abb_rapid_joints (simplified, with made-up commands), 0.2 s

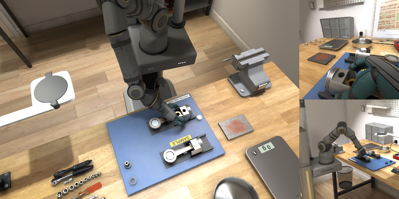R joints 60 41 38 122 66 36 -82, 445 21 52, -11 72 -68, 99 15 0, 50, tips 12 7 105, 20 69 105, 5 69 105. Torso joints 517. Base. Camera 764 -169 766, -50 10 -86, 23 97 -3
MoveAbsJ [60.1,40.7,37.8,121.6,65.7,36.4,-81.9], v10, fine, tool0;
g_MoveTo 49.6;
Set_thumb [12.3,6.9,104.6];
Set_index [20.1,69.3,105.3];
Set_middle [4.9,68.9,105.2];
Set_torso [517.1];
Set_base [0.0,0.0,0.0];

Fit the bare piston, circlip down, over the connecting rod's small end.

MoveAbsJ [60.4,42.0,36.7,120.1,64.4,38.2,-81.3], v30, fine, tool0;
g_MoveTo 34.7;
Set_thumb [14.6,36.0,99.5];
Set_index [18.9,54.8,103.4];
Set_middle [4.7,54.6,102.0];
Set_base [-0.1,-0.1,0.0];
